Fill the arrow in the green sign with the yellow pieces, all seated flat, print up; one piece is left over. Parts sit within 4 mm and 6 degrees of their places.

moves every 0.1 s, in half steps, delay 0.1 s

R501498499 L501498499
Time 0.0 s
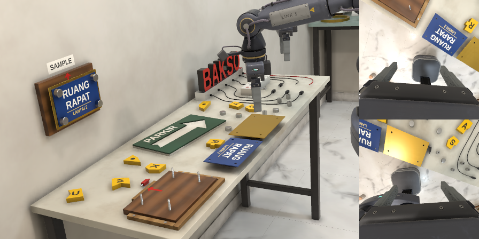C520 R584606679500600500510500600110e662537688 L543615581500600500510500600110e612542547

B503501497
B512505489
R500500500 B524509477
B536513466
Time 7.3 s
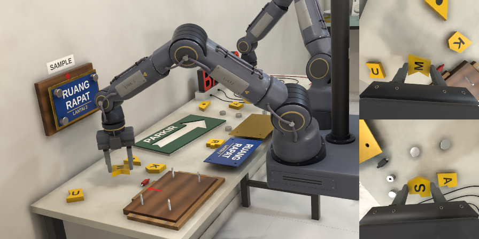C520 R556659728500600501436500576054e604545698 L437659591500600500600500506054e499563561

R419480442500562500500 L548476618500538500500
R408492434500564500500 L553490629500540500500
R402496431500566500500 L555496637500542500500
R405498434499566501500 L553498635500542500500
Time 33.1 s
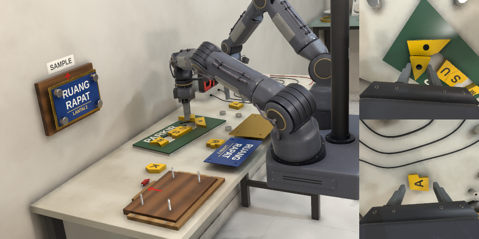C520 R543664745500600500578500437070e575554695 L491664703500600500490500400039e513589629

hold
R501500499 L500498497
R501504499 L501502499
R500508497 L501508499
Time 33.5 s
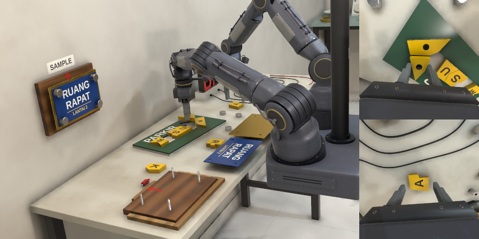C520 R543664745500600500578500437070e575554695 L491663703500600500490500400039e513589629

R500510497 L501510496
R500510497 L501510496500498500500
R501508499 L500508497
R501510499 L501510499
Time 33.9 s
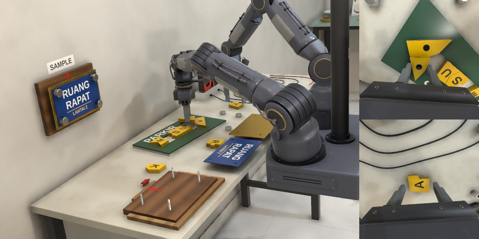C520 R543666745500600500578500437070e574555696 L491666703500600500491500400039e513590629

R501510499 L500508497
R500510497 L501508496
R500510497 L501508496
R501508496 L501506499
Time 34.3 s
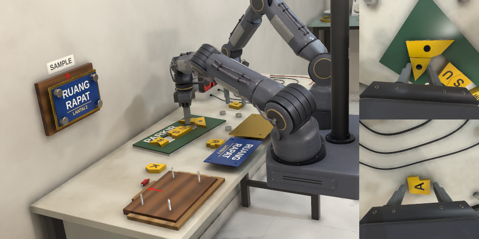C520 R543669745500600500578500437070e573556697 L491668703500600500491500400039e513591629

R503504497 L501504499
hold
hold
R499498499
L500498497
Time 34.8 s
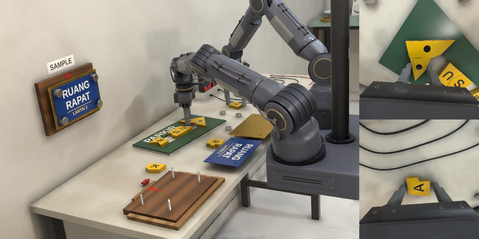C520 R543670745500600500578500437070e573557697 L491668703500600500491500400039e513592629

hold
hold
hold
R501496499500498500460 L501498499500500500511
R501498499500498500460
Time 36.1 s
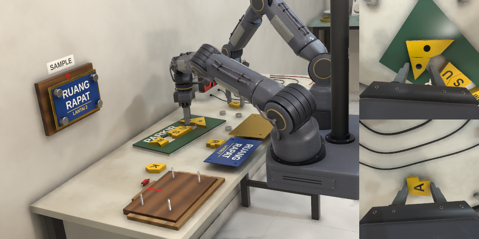C520 R543668745500600500578500438054e574556697 L490666703500600500491500400050e513591629

R485440479 L496444476501490501521
R467442460 L487446452500480500500
R447452440 L480458428500472500500
R428468417 L470476401500466500500
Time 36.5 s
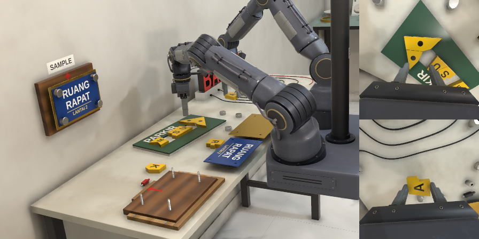C520 R538657740499600500578500438054e576550691 L489656696499600500501500400057e512582624

R412484398 L464488379500460500500
R405494391500502500500 L462496369500460497500
R403496388 L462498367500460497500
R404498390 L462500367500460500500
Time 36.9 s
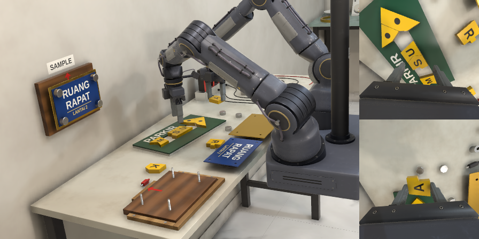C520 R519654719500600500578500437054e570549680 L481654671500600500529500404071e506568604

R401498387 L461498365500458500500
R404498390 L462498369499460499500
R401500390 L462498369499460499500
R403500391 L462500369500460500500
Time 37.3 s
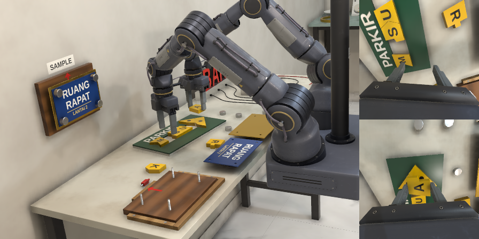C520 R498653696500600500577500437054e560553668 L472654643500600500556500417071e505559585

R407500393 L462500372500460500500
R414508400500502500500 L465502381500462500500
R426522416 L472506399497466500500
R444532440 L481518426497472500500
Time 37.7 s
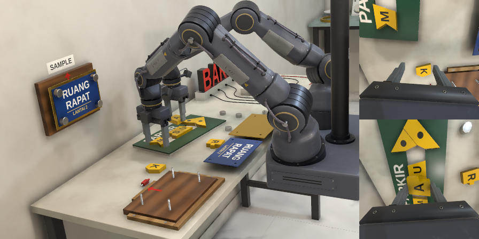C520 R478655674501600500577500436054e549563656 L464654618500600501577501436071e508554569

R461536457 L485528447500480500500
R482530479 L493528473500490500500
R493522490 L499522487
R499510499 L503510497
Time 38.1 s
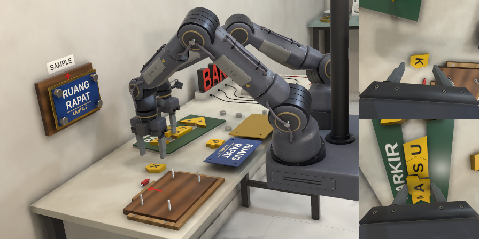C520 R471662666501600500577500436054e542573652 L461660608500600500585500447071e507554564

R501502501 L501502499
hold
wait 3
R504498501 L503498503
R506498503 L503498506
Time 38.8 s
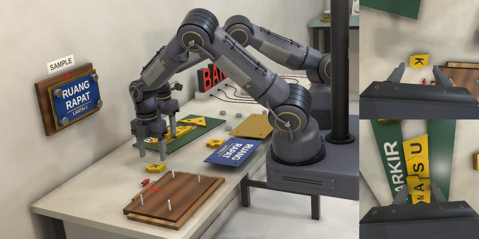C520 R470663666501600500577500436054e542574652 L460661608500600500585500447071e507555565

hold
R503498503
hold
hold
L504498501
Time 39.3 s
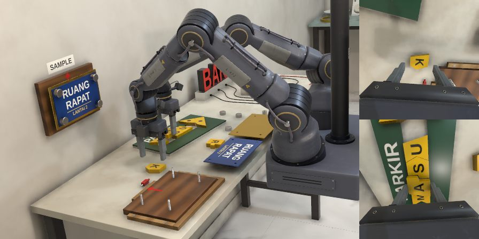C520 R471663667501600500577500436054e542574652 L461661608500600500585500447071e506555565

R503502500 L504502501
R503504500 L503508500
R503506500 L503510500
R503506500 L503510500
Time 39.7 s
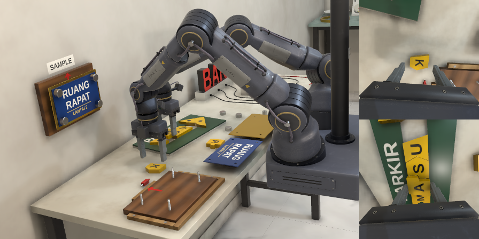C520 R471664667501600500577500436054e542574652 L461662608500600500584500447071e506555565

R503506500 L503510500
R503506500 L503510500
R503506500 L503510500
R503506500 L503510500
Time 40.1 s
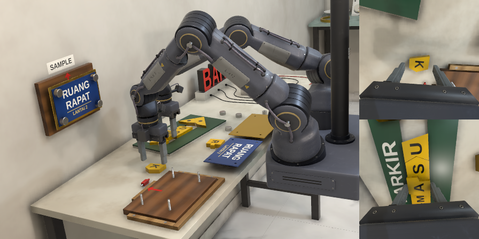C520 R471665666500600500577500436054e541575652 L461665608500600500584500447071e505556566

R503506500 L503510500
R504506501 L501510501
R504504501 L501510501
R501504501 L503510500
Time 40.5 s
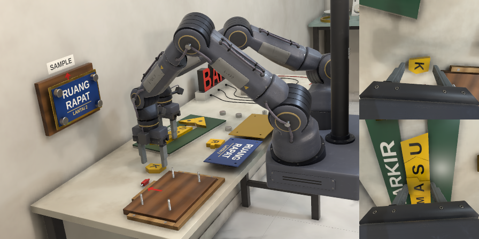C520 R471667666501600500577500436054e541576652 L461667608500600500585500447071e504557566

R501504501 L503510500
R501504501 L503510500
R503502500 L503508500
L503504500
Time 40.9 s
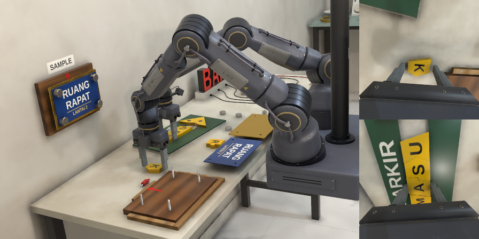C520 R471668666500600500577500436054e541576652 L461670608500600500585500447071e503558567

R503502500
hold
L501498501
R503498500
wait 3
R501498501500500500510 L503498500500500500460
L503498500500500500460
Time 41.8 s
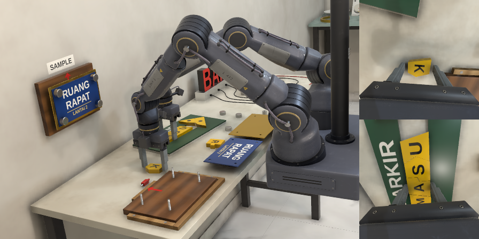C520 R471668666501600500577500436054e541576652 L461670608500600500585500447071e502559567

L501498501500500500460
L501498501
L503498500500500500460
L503498500500500500460
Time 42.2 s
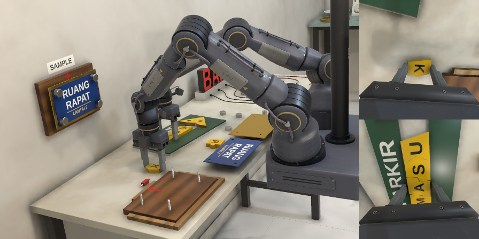C520 R471668667501600500577500436064e540576652 L461670608500600500585500447055e502559567

R503496500 L503496500500500500490
R503482500 L503480500499500501490
R506466500 L501462501499498501490
R514448503 L504446507500488500500
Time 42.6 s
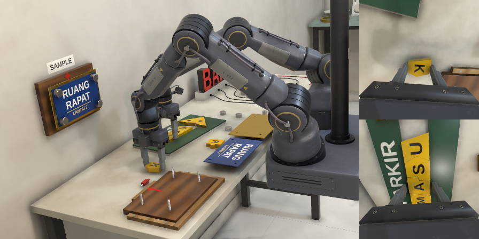C520 R471666667501600500577500436064e541576652 L461668608500600500585500447054e503558567

R525442506 L508440517500476500500
R544448513 L514444534500456500500
R566462519 L519454548500438500500
R590478527 L527470568500424500500
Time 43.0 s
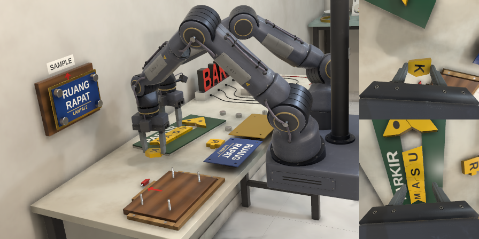C520 R477655668500600500577500436064e546567652 L462657613500600500595500468054e508553567

R610490533 L533482582500416500500
R620498537 L534494590500414500500
R623500537 L534498590500412500500
R621500536500502500500 L534498590501410501500
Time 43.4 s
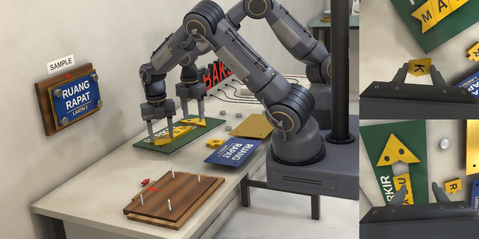C520 R500654675500600500577500436064e560552655 L469654630500600500596500527054e511551579

R621498536 L534498590501410501500
R624488536 L534498590501410501500
R624476536 L535500591500410500500
R618468536 L534498590501412499500
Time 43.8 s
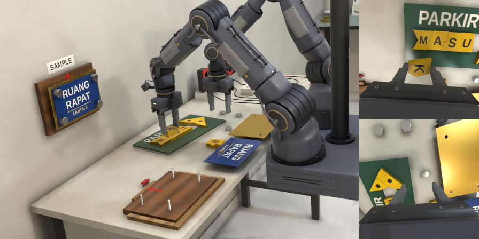C520 R525652682499600500576501435064e576541660 L476654649500600500560501580054e516553594

R617466534 L533498588503412500500
R608468531 L533498588501410501500
R593472527 L536498588500410500500
R566480519 L533500588500412500500
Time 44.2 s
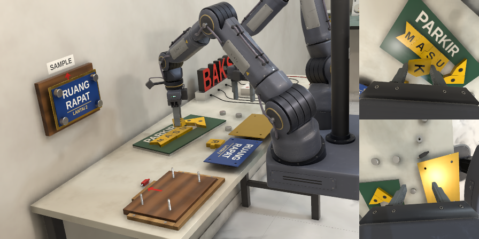C520 R548646689499600500576501436064e599534666 L483654668500600500500500600054e523557610

R544486513 L530502585501412501500
R521492507 L527512577501418501500
L525522565503426500500
L519532548501442499500
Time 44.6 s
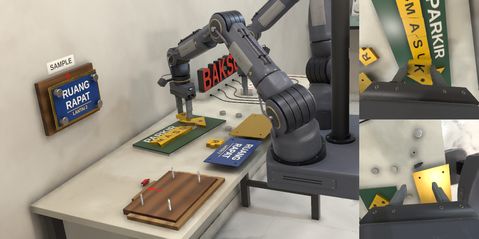C520 R556644692500600500576500436064e611533670 L489655684499600499448500585054e530565625

L512536530500460500500
L507530516501478501500
L504520507
L503508500
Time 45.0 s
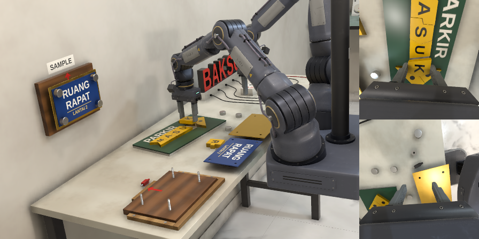C520 R556644692500600500576500435064e611533670 L492662692499600500423500564054e532572632

R503498497 L501502499500500500500
hold
L500498497
R500498497
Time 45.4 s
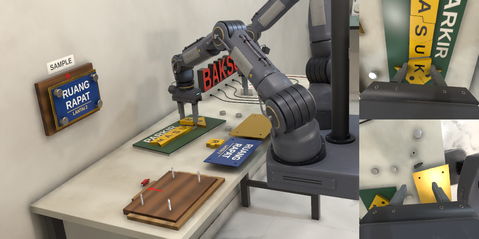C520 R556644692500600500576500435064e611533670 L492663692499600500423500564054e532573632

hold
R499498496 L500498497
R499498496 L500498494
R499498496
hold
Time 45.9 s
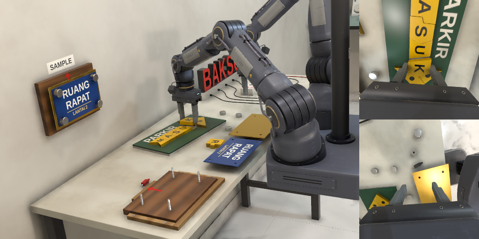C520 R556644691500600500576500435064e611533670 L492663692499600500423500564054e532573632

hold
hold
L500502497
L500506497
L500510497
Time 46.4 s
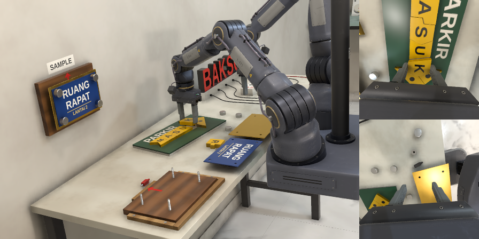C520 R556643691500600500576500435064e611533670 L492664691499600500423500564054e532572632

L501510499
L503510497
L501510496
L500508497
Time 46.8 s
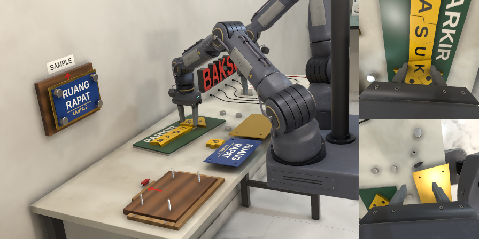C520 R556644691500600500576500435064e611533670 L492666691499600500423500564054e532574633

L500506497500498500500
L501506499
L501506499
L500504497
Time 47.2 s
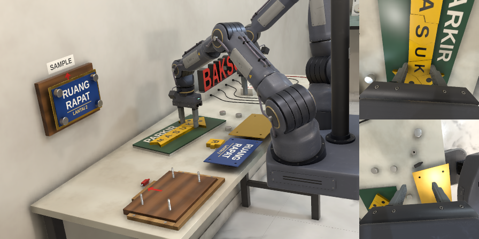C520 R556643691500600500576500435064e611533670 L492668691500600500423500563054e532574633

L500502497
hold
hold
L500498497
hold
hold
L501498499
L501498499500500500510
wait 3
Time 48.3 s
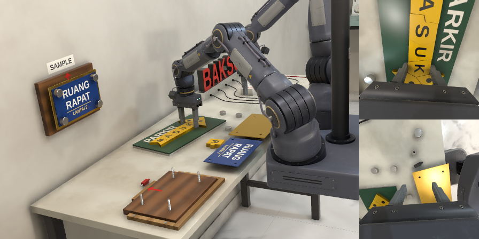C520 R556643691500600500576500435064e611533670 L492668691500600500423500563054e532575633

L500496497
L500482497
L501464496
L504446490
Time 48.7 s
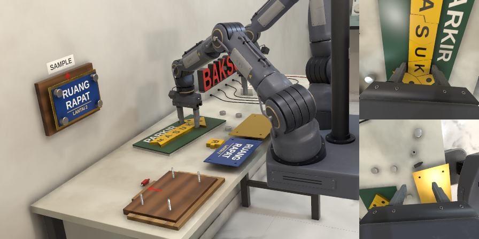C520 R556644691500600500576500435064e611533670 L492667691500600500423500563064e532574633

L507440479
L510450462
L515462444
L522474425
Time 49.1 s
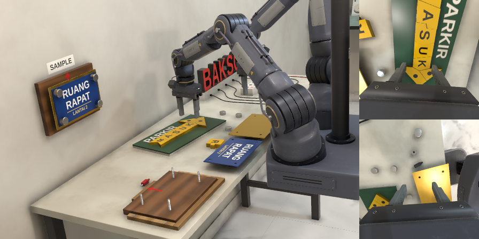C520 R556644691500600500576500435064e611533670 L493656687500600500423500564064e534566628

L527478413
L524466415
L522452428
L516456448
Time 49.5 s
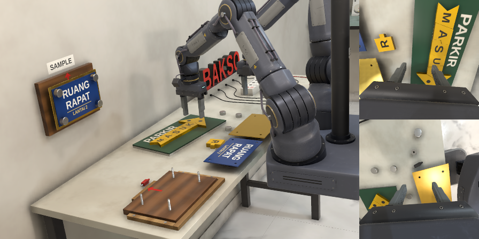C520 R556643691500600500576500435064e611533670 L497650671499600500423499564064e538552616

L510470465
L504484482
hold
hold
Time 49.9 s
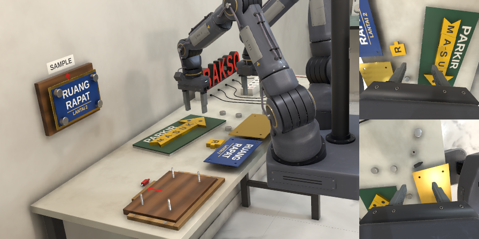C520 R556643691500600500576500435064e611533670 L500644663500600500423500563064e541546608

hold
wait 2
L503498500
hold
hold
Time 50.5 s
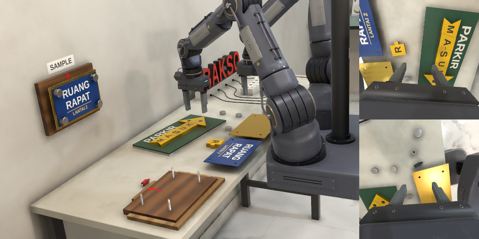C520 R556643691500600500576500435064e611533670 L500644663500600500423500563064e541546609

hold
hold
hold
hold
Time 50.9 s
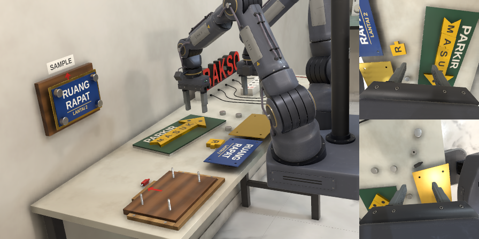C520 R556643691500600500576500435064e611533670 L500644663500600500423500563064e541546609

hold
hold
hold
hold
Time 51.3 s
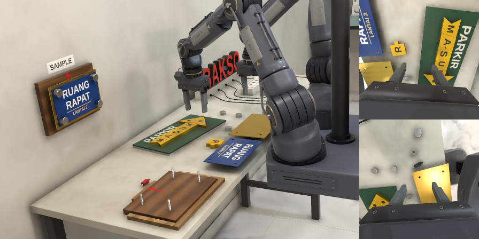C520 R556643691500600500576500435064e611533670 L500644663500600500423500563064e541546609

done
